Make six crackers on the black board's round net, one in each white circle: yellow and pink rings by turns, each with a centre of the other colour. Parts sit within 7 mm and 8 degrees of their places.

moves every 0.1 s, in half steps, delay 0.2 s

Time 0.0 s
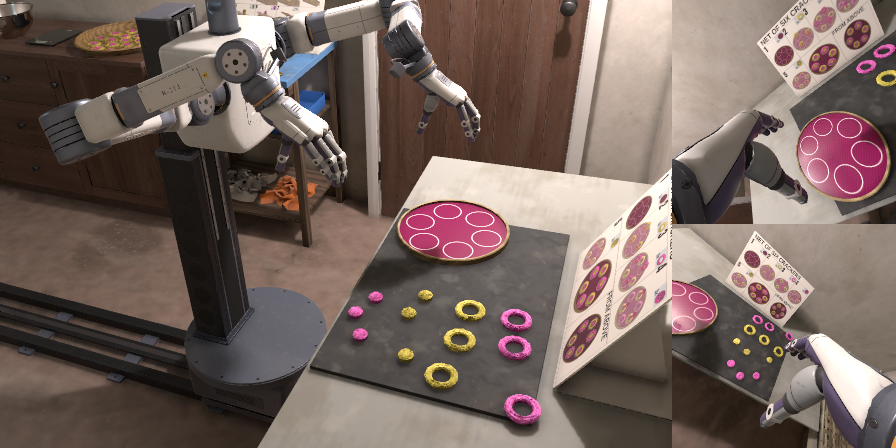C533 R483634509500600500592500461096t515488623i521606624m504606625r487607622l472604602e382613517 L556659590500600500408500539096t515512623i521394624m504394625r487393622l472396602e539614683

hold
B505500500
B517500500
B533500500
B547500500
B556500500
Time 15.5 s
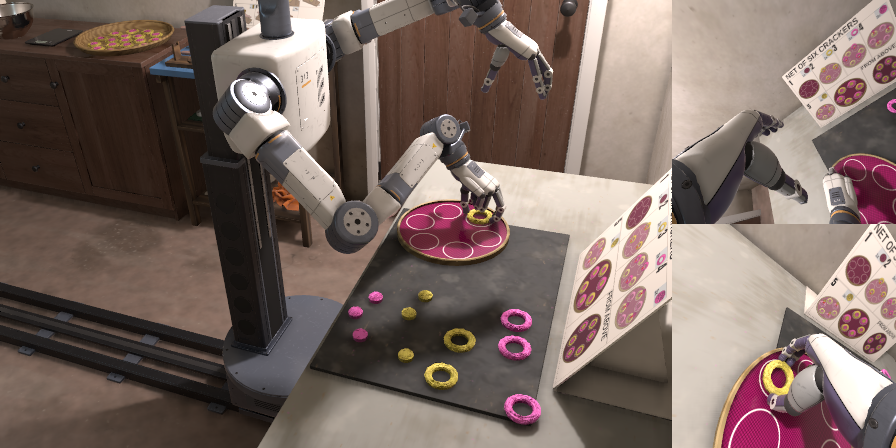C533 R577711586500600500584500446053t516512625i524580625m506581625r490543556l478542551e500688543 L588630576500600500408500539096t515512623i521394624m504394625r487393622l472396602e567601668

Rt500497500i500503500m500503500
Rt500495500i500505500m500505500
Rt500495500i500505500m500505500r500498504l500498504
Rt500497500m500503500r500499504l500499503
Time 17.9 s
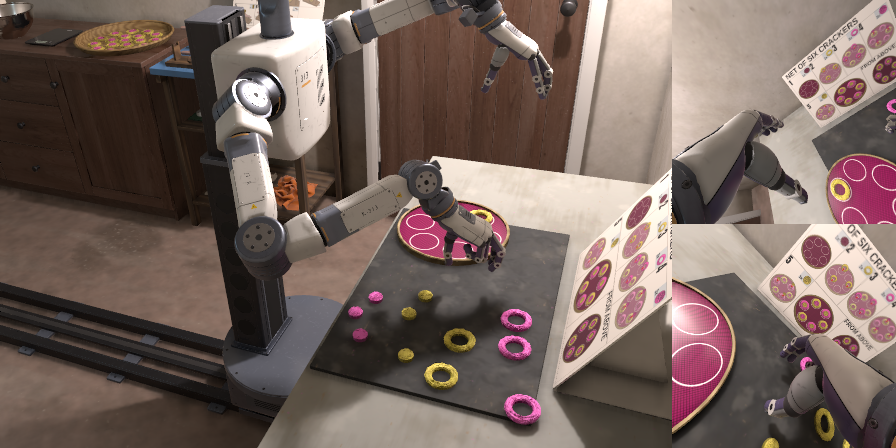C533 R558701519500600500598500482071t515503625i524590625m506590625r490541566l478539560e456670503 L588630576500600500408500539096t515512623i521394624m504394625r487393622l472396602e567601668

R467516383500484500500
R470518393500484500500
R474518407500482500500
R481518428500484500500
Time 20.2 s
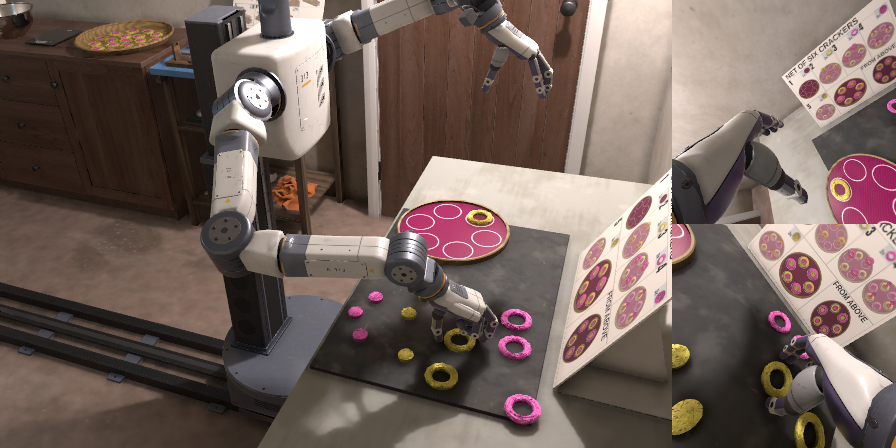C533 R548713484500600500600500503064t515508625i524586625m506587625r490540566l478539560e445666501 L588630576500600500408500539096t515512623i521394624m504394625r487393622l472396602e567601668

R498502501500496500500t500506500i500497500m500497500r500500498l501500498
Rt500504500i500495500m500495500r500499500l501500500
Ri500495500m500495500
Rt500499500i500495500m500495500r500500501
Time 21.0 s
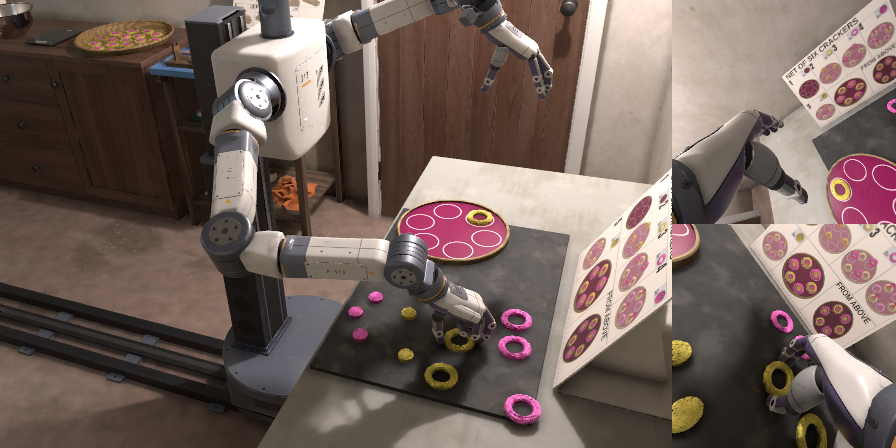C533 R548713484500600500600500506053t515513625i524580626m506581625r490540565l479539559e445666501 L588630576500600500408500539096t515512623i521394624m504394625r487393622l472396602e567601668

R500498500i500493499m500493499r500500497l501500497
R500490500t500511499r500500497
R501478502500496500500r500500497l500500498
R499466507500492500500r500500497l500500498
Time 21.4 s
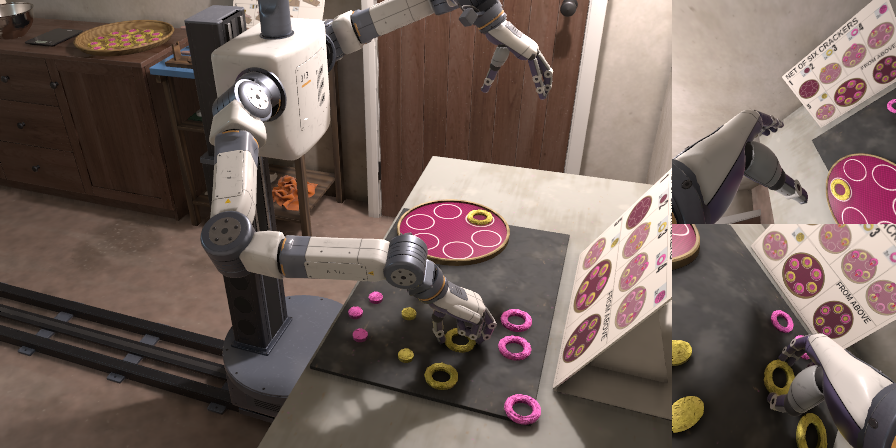C533 R548713484500600500600500506052t515514624i524580625m506581625r490540562l479539556e445666501 L588630576500600500408500539096t515512623i521394624m504394625r487393622l472396602e567601668

R498462526500486500500
R497464552500482500500i499494500r500501497l500501498
R495470578500480500500
R494474597500480500500
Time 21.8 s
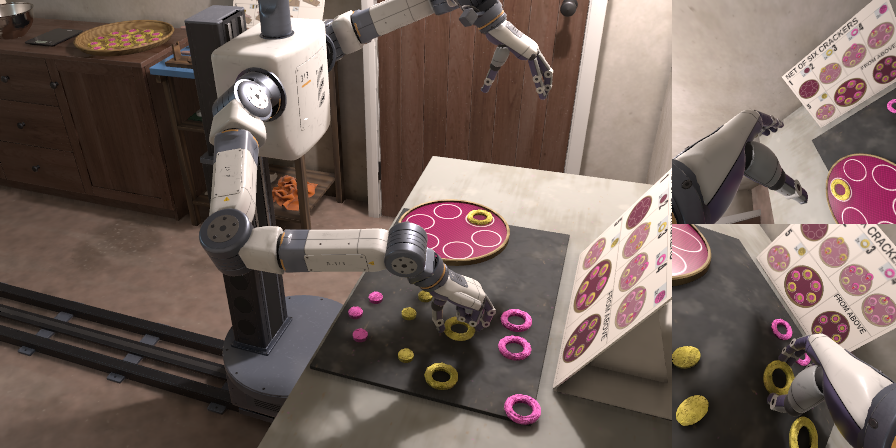C533 R548706489500600500599500514052t515513624i524580625m506581625r491540559l479539553e445664500 L588630576500600500408500539096t515512623i521394624m504394625r487393622l472396602e567601668

R492480610500478500500r499501499l500501499
R492486614501478502500e499496498
R492490617501478502500
R492492617502478499500t501512499r500501499l500501499
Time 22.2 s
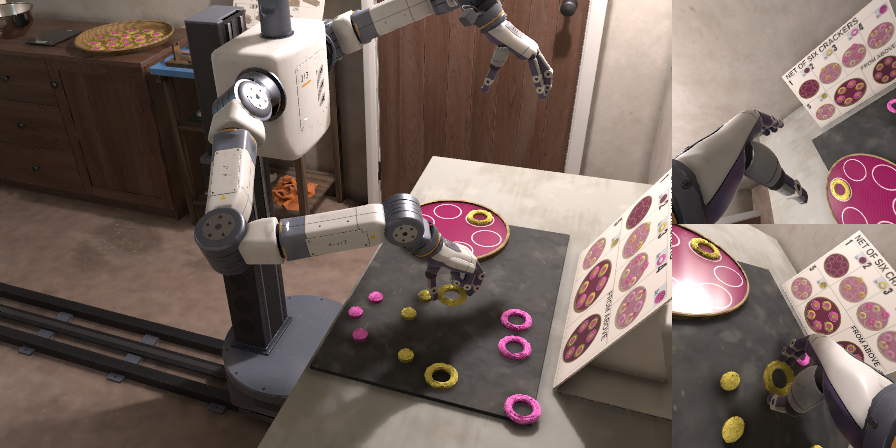C533 R546702509500600499596500528052t515513624i524580625m506581625r490541557l478541552e443663500 L588630576500600500408500539096t515512623i521394624m504394625r487393622l472396602e567601668

R493494616502478499500
R492498617503478501500
R493498616501478502500
R492502614500480500500
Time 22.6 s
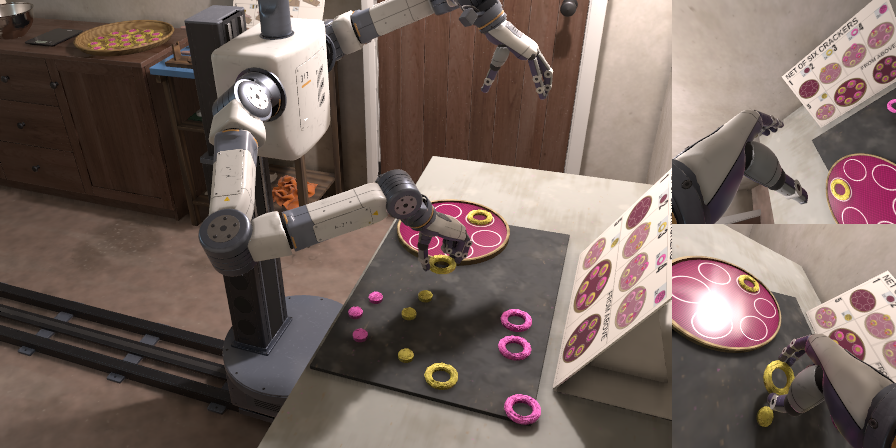C533 R545700533500600500590500543052t515513624i524580625m506581625r490542556l478542551e446666501 L588630576500600500408500539096t515512623i521394624m504394625r487393622l472396602e566601668

R492504614500480500500
R492506617502478499500
R492508617502478499500
R493510616501478502500
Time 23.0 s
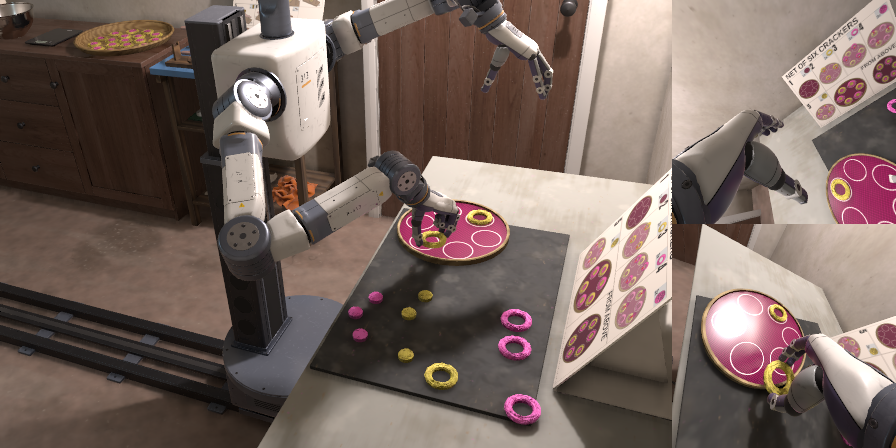C533 R543701556500600499583500555052t515513624i524580625m506581625r490542556l478542551e454672504 L588630576500600500408500539096t515512623i521394624m504394625r487393622l472396602e566601668

R494514609501478502500
R494514592500478500500
R494516572502482499500
R495512553502484499500
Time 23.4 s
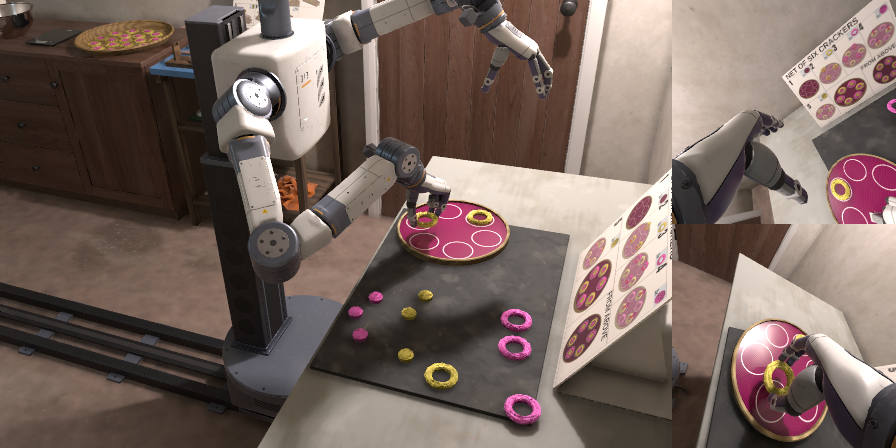C533 R542704580500600500573500569052t515513624i524580625m506581625r490542556l478542551e465679510 L588630576500600500408500539096t515512623i521394624m504394625r487393622l472396602e566601668

R498510533500490500500
R499508519500494500500
R500506509
hold
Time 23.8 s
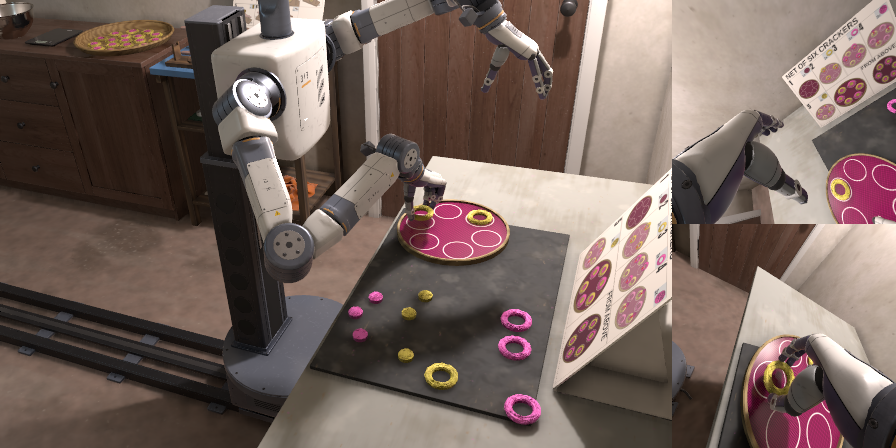C533 R541706586500600500568500573052t515513624i524580625m506581625r490542556l478542551e470682514 L588630576500600500408500539096t515512623i521394624m504394625r487393622l472396602e566601668

hold
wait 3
R497510499
R497518499
R497524499
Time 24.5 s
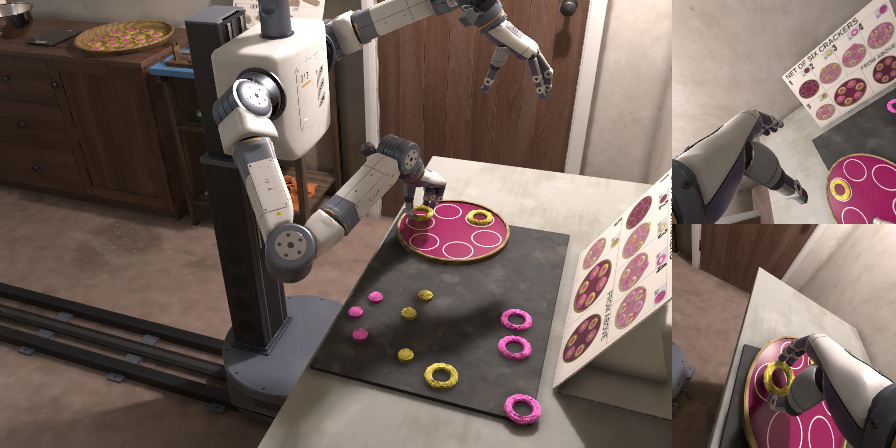C533 R542706586500600500568500573052t515513624i524580625m506581625r490542556l478542551e469682514 L588630576500600500408500539096t515512623i521394624m504394625r487393622l472396602e567601668

R498520501
R500516500
R500510500t501509499i499496499m500496499r500501500
Rt500503500i500499500m500499500
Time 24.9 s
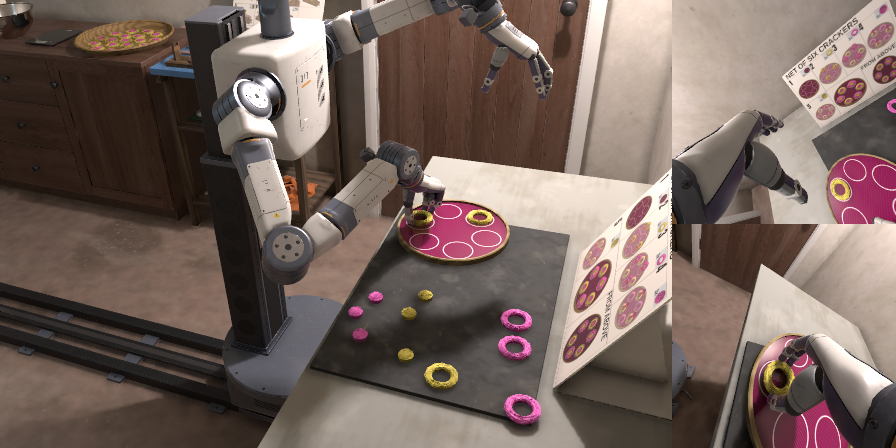C533 R541711586500600500568500573052t515513624i524580625m506581625r490542556l478542551e467684514 L588630576500600500408500539096t515512623i521394624m504394625r487393622l472396602e567601668

R500500500t500499500i500501500m500501500r500499500
R500498500t500497500i500503500m500503500r500499500
Rt500495500i500505500m500505500
Rt500494500i500506500m500506500r500499504l500498504
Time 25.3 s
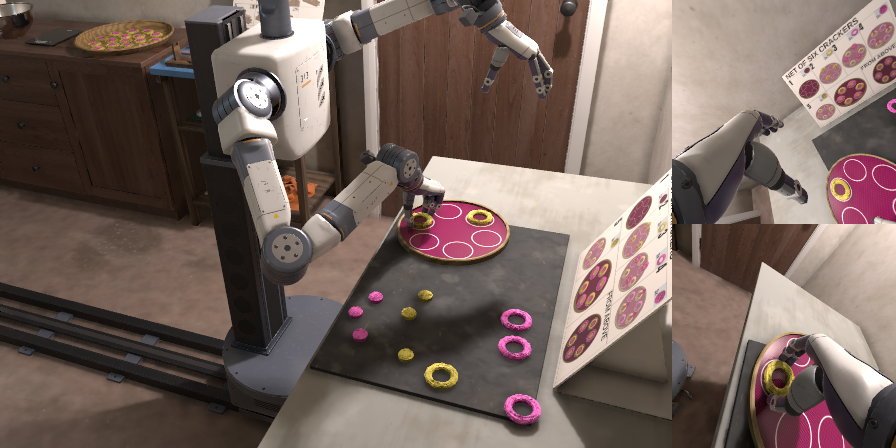C533 R541711586500600500568500573056t515511624i524582625m506583625r490542556l478542551e467684514 L588630576500600500408500539096t515512623i521394624m504394625r487393622l472396602e567601668

Rt500497500i500504500m500503500l500499503
Rr500499507l501498505
R500496500l500500503
R500488500r500500504l500500503
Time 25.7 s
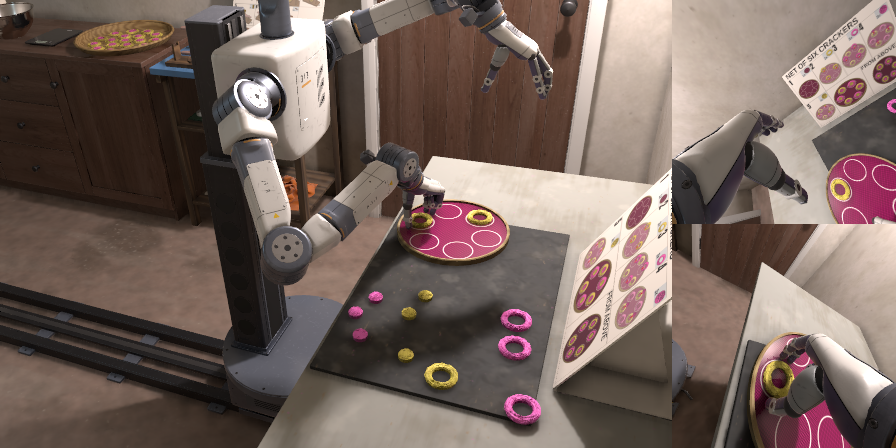C533 R541711586500600500568500573065t515507624i524587625m506587625r490541560l478540554e467684514 L588630576500600500408500539096t515512623i521394624m504394625r487393622l472396602e567601668

R500478496t500497500i500503500m500503500l500500502
R500470491500504500500r500500502
R499466473500508500500i500502500m500502500
R499468448500512500500l501500501
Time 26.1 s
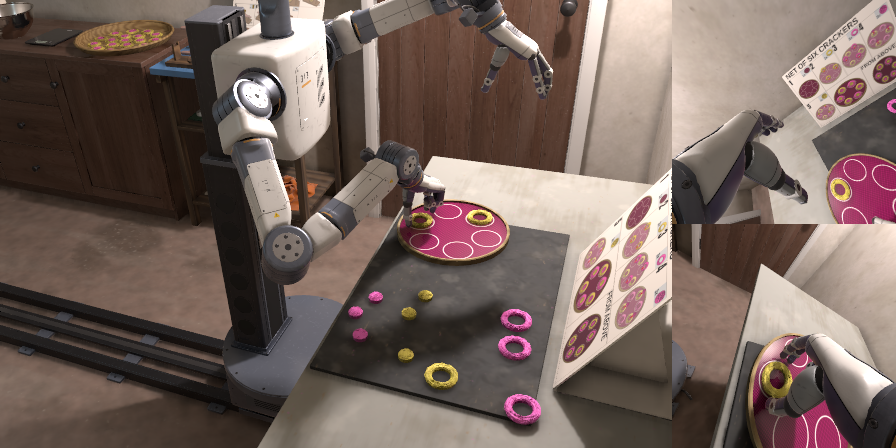C533 R541708585500600500568500573068t515505624i524589625m506589625r490540565l478540558e468682513 L588630576500600500408500539096t515512623i521394624m504394625r487393622l472396602e567601668

R497474420500514500500
R496480402500514500500
R495484388500516500500l500499501
R496490386498516501500
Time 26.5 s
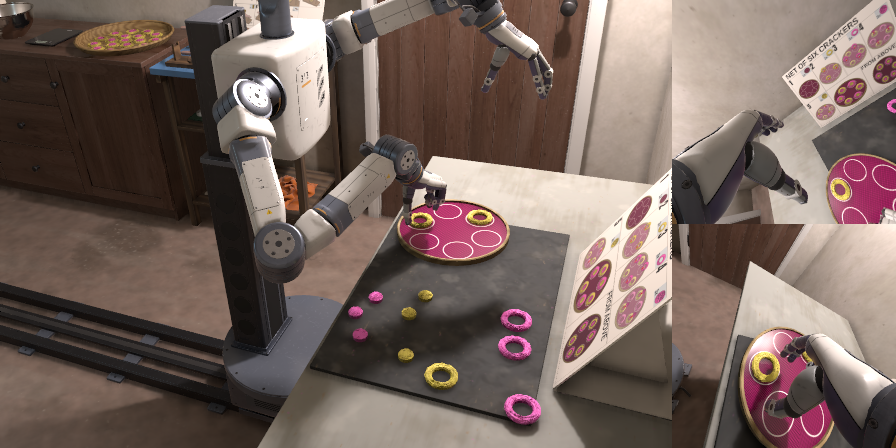C533 R540702571500600500575500566071t515504624i524590625m506590625r490540566l479540559e460676507 L588630576500600500408500539096t515512623i521394624m504394625r487393622l472396602e567601668

R498494385500514500500
R498496385500514500500
R495498384500514500500
R496500386500514500500
